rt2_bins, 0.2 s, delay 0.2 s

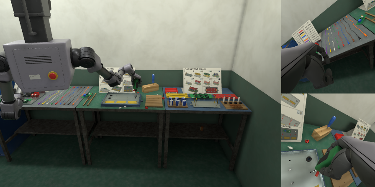R 598 -607 963, 3 4 -100, 54 -84 -2, 35, tips 16 20 124, 23 71 126, 5 71 125, -13 69 121, -32 65 109. L 459 309 1007, 0 0 -100, -100 0 0, 6, tips 16 -31 108, 22 -61 109, 5 -43 74, -11 -40 66, -27 -38 60. Base. Camera -1062 -329 1599, 90 -18 -40, -20 -98 -1

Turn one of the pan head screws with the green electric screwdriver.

0 128 128 128 128 128 128 201 128 128 128 128 128 128 128 128 128 128 128 128 128 128 128 128 128 128 128 128 128 239 128 128 128 128 128 128 128 128 128 128 128 128 128 128 128 128 128 128
